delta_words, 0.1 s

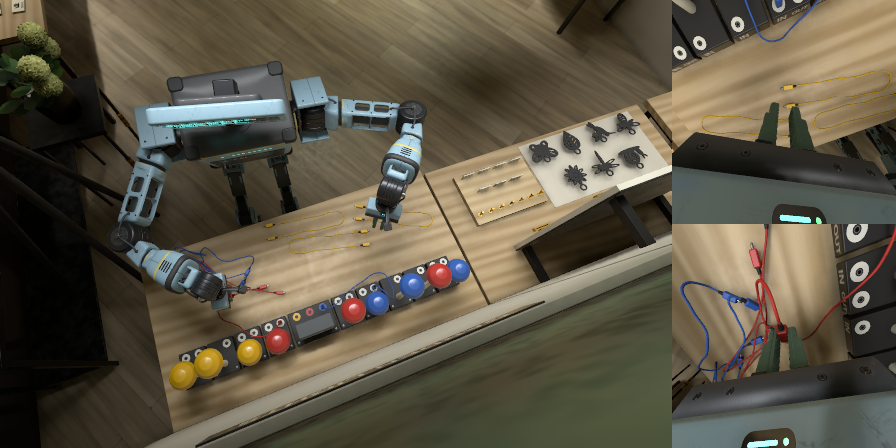R -311 1296 211, 8 100 2, 25 0 -97, 13. L 203 1204 448, -4 98 -18, -97 1 25, 16. Base. Camera 2208, 4 94 35, 100 -5 0

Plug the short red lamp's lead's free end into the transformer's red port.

R right 39 away 13 tipaway 1 cw 12 tipright 7 close 13 L right 0 B500500500
